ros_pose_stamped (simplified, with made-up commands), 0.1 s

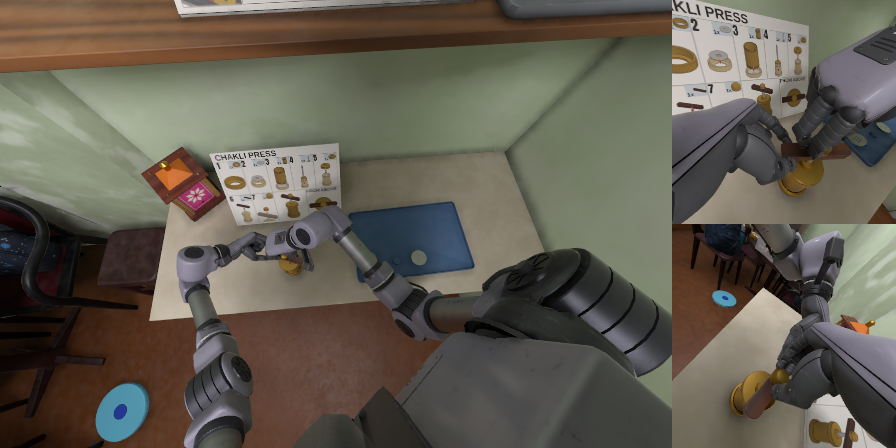R 443 -45 174, 0 0 -100, 69 72 0, 21, tips 14 29 125, 22 65 125, 5 65 125, -11 40 59, -27 37 55. L 487 -19 149, -62 -36 -70, -61 78 14, 6, tips 15 -33 123, 22 -62 125, 5 -45 63, -12 -43 56, -28 -40 51. Base. Camera 201 -38 913, 26 -25 -93, -68 -73 0
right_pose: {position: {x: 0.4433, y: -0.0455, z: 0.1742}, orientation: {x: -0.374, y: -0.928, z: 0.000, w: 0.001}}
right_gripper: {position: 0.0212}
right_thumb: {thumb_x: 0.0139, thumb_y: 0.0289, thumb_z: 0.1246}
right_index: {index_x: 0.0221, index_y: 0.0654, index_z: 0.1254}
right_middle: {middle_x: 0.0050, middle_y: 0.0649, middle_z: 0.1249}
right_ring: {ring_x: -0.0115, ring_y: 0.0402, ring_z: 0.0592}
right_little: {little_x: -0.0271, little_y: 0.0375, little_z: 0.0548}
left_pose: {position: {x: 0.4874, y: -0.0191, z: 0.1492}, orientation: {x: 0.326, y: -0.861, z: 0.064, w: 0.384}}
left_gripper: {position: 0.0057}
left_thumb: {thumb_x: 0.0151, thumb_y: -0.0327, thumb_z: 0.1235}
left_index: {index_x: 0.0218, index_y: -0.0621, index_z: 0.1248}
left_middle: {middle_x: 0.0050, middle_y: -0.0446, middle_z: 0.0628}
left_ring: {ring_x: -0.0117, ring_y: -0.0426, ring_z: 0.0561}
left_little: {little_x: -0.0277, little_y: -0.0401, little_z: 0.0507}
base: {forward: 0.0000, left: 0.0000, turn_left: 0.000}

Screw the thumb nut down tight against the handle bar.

right_pose: {position: {x: 0.4433, y: -0.0455, z: 0.1742}, orientation: {x: -0.345, y: -0.939, z: 0.000, w: 0.001}}
right_gripper: {position: 0.0216}
right_thumb: {thumb_x: 0.0139, thumb_y: 0.0290, thumb_z: 0.1236}
right_index: {index_x: 0.0221, index_y: 0.0660, index_z: 0.1253}
right_middle: {middle_x: 0.0050, middle_y: 0.0657, middle_z: 0.1247}
right_ring: {ring_x: -0.0115, ring_y: 0.0400, ring_z: 0.0595}
right_little: {little_x: -0.0271, little_y: 0.0375, little_z: 0.0553}
left_pose: {position: {x: 0.4873, y: -0.0191, z: 0.1492}, orientation: {x: 0.326, y: -0.862, z: 0.064, w: 0.384}}
left_gripper: {position: 0.0000}
left_thumb: {thumb_x: 0.0226, thumb_y: -0.0660, thumb_z: 0.1073}
left_index: {index_x: 0.0188, index_y: -0.0280, index_z: 0.1066}
left_middle: {middle_x: 0.0050, middle_y: -0.0444, middle_z: 0.0633}
left_ring: {ring_x: -0.0115, ring_y: -0.0427, ring_z: 0.0561}
left_little: {little_x: -0.0273, little_y: -0.0394, little_z: 0.0513}
